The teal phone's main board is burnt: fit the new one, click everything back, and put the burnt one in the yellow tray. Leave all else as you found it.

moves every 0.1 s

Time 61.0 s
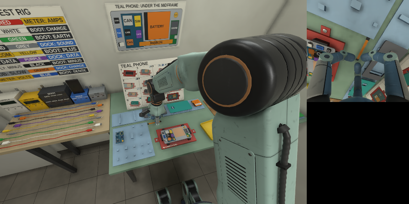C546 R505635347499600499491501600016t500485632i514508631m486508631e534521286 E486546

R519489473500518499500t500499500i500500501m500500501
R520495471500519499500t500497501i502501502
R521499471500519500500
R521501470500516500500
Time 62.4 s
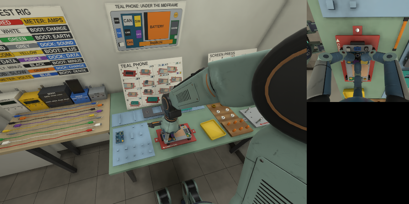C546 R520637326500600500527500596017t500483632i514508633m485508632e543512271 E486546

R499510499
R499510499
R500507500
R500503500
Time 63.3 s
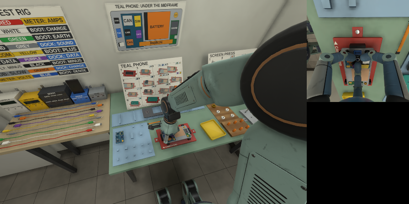C546 R519641326500600500527500596012t500486632i512507633m487507633e542513273 E486546

Rt500504500i495497500m501500500
Rt500499500
Rt500502498i497498497m504498497
Rt500506495i491495492m510494493
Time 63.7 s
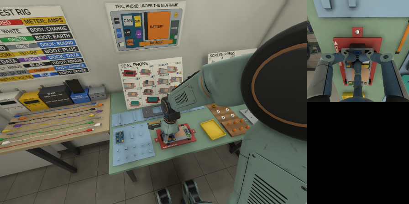C546 R519640326500600500527500596010t500487633i510506634m487507633e542513273 E486546

Rt500509494i489494490m513493491
hold
Ri488494490
Rm513492490
Rt500509494
Ri487493489m514492490
hold
Rt500510493m514491489
Ri486492488m515491489
hold
Ri486492487m515491488
R500499500t500511493i485492487
R500498500m516490488
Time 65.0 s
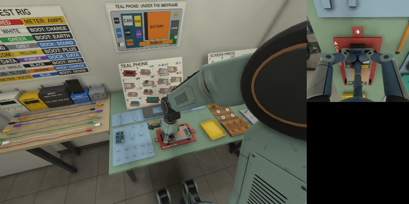C546 R519640326500600500527500596010t500487633i510506633m488507633e542513273 E486546

R500498500t500512492i484491486m517490487
R500498500m517490486
R500497500
R500496500
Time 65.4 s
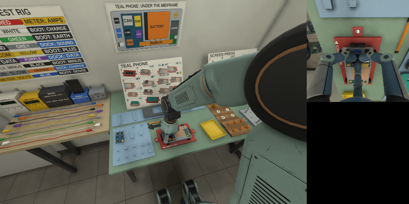C546 R519639326500600500527500596010t500487633i510506633m488507634e542513272 E486546

R500495500
R500493501
R499490507
R498488515
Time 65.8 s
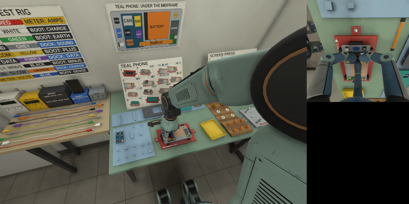C546 R519635328500600500527500596010t500487633i510506633m488507634e543512271 E486546

R497492527
R496498538
R495503543
R496508541
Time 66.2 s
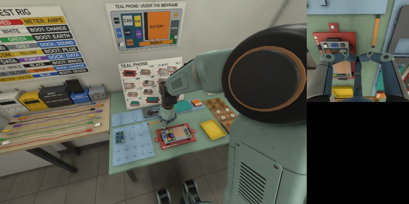C546 R517634342500600499527501596010t500487633i510506633m488507634e540516280 E486546

R497517532
R498524520
R499521509
R500516502
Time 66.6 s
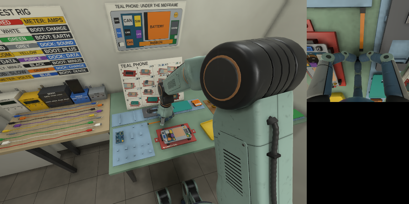C546 R516643352500600499527501596010t500487633i510506633m488507634e537523290 E486546

R500510500
R500506500
R500503499
hold
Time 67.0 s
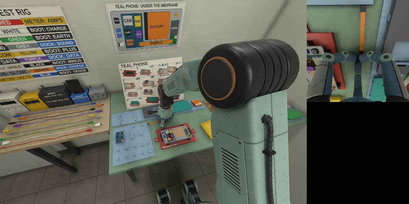C546 R516646352500600500527500596010t500487633i510506633m488507633e537524292 E486546

hold
Rt500509494i487493489m513492490
Rt500503498i495498497m505497497
Rt500499500i501501500m499500500
Rt500497500i503502500m497502500
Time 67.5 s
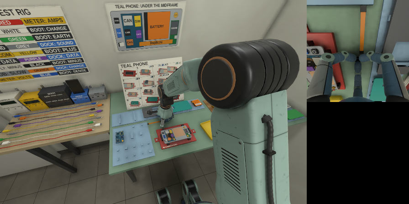C546 R516646352500600500527500596011t500487633i510506633m488507633e537524292 E486546

Rt500496500i504502500m496502500
hold
Ri503501500m499500500
hold
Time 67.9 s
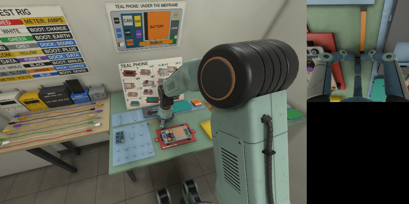C546 R516646352500600500527500596018t500483633i514508633m484509633e537524292 E486546

hold
R500496501
R500492500500499500500m501500500
R500484498500496500500
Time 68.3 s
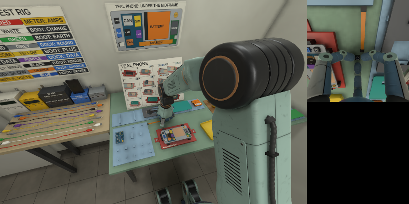C546 R516643352500600500526500597018t500483633i515508633m485509633e537524291 E486546

R501477495500493500500
R504476489500489500500
R508480482500485500500
R510487476500482500500
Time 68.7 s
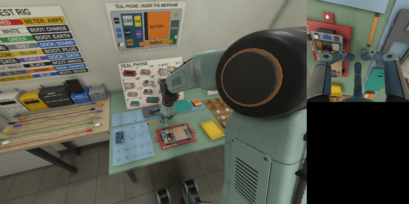C546 R518635347500600500510500599018t500483633i515508633m485509633e540518283 E486546

R511493473500482500500
R511497472499483499500i499500500
R511500471499483499500
R511502471500487500500
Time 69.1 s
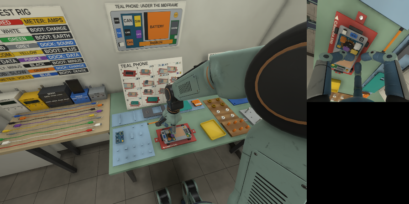C546 R524633333500600500481500598018t500483633i515508633m485509633e543513273 E486546

R511504473500491500500
R507508482
R503511493499499500500
R501508499
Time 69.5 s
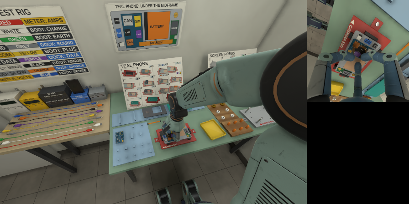C546 R526637327500600500475500597018t500483633i514508633m485509633e544511269 E486546

hold
hold
hold
hold
R499505500500499500500
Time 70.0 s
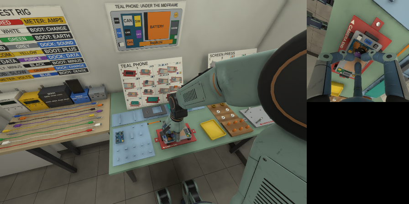C546 R526637327500600500475500597018t500483633i514508633m485509633e544512270 E486546

R499510499
R499510499500499500500
R500507500
hold
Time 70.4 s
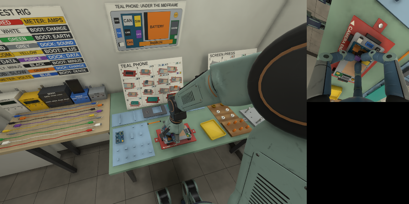C546 R526641327500600500474500596018t500483633i514508633m485509633e543513273 E486546

R500501500
hold
hold
Rt500505500i495497500m505497500
hold
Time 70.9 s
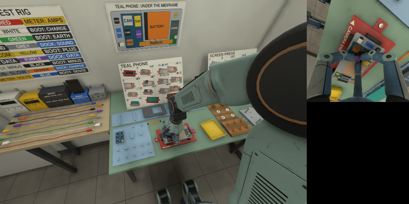C546 R526641327500600500474500596014t500485633i513507633m487508633e543513273 E486546

Rt500505500
Rt500501499i498499498m502499498
Rt500504497i494496495m506496495
Rt500507494i490494491m511493491
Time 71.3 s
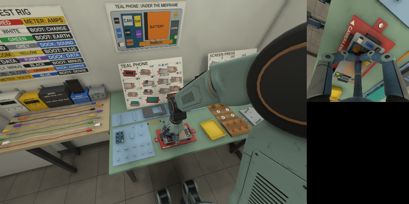C546 R526641327500600500474500596013t500486633i512507633m487508634e543513273 E486546

Rt500509494i487493490m513492490
hold
Rt500509494
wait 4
R500499500
R500498500
R500498500
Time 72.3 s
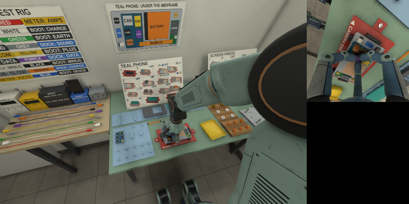C546 R526640327500600500474500596013t500486633i512507633m487508634e543513272 E486546

R500498500
R500497500
R500497500
R500495500
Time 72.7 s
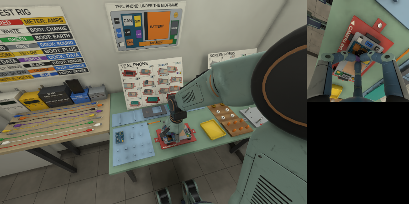C546 R526639327500600500474500596013t500486633i512507633m487508634e544512272 E486546

R500492502
R499488508
R498487516
R497492529
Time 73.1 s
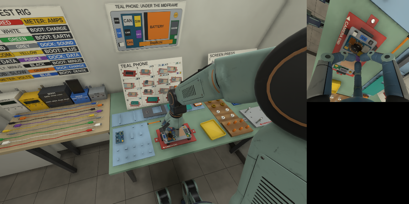C546 R525634332500600500474500596013t500486633i512507633m487508634e544512271 E486546

R496498541
R496503547500499500500
R496507546
R497516536
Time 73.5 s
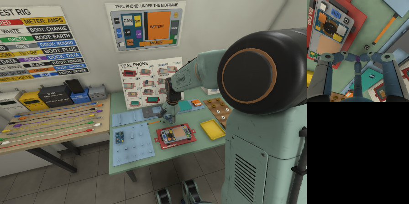C546 R524636351500600499473501596013t500486633i512507633m487508634e541519284 E486546

R498524523
R498524512
R499518503
R500512499
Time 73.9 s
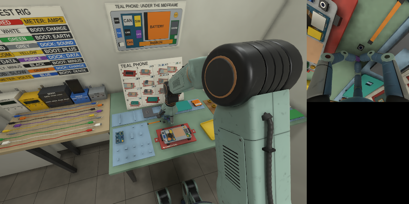C546 R523645356500600499473501596013t500486633i512507633m487508634e539525293 E486546

R500507499
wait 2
Rt500505497i493496495m507496495
Rt500499500i499500500m501500500
Rt500498500i502501500m498501500
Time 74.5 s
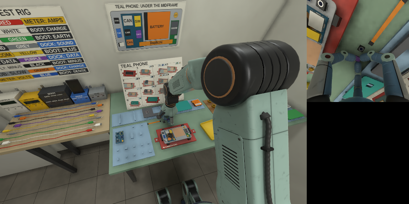C546 R523646356500600500473500596013t500486633i512507633m487508634e539525294 E486546

Rt500495500i504502500m496502500
Rt500493500i507504500m494504500
Rt500495500i507504500m494504500
Ri506504500m495503500
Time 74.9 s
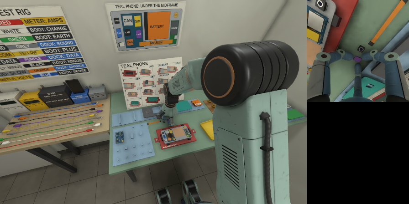C546 R523646356500600500473500596024t500479633i517510633m483510633e539525294 E486546

hold
R500499500
R500495500i502501500m499500500
R500489500500498500500i499499500m501499500
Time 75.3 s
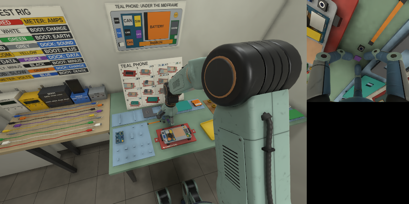C546 R523646356500600500473500596029t500479633i520512633m480512633e539525293 E486546

R500481499500496500500t500501500i498499500m502499500
R499477494500492501500i497498500
R498477487500487501500
R498482481500484501500
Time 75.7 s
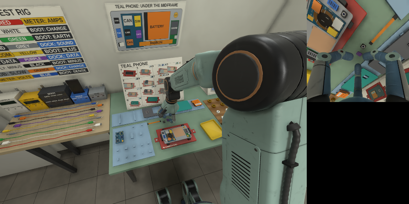C546 R522635352499600500458499591025t500480633i518510633m482511633e540520287 E486546

R497488476500483501500
R496494473500483501500
R496498472499483501500
R496501472499485501500
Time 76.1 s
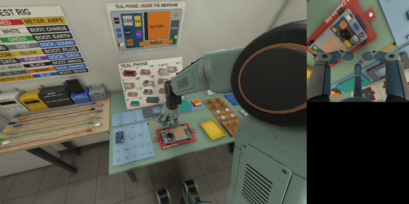C546 R521633340498600500436499577025t500480633i518510633m482511633e542515278 E486546

R496503472499489501500
R497506478500494501500
R499510488500497501500
R500509496
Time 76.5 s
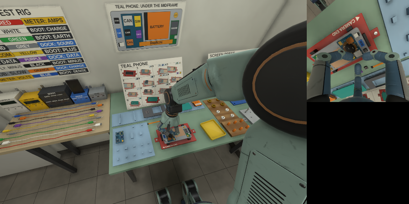C546 R520636332496600500430498571025t500480633i518510633m482511633e543513274 E486546

R500504500
hold
hold
hold
hold
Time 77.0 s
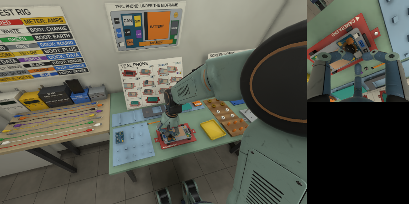C546 R520637332496600499430498571025t500480633i518510633m482511633e542513274 E486546

R500506500500501499500
R500510499500502499500
R500510500
R500507500
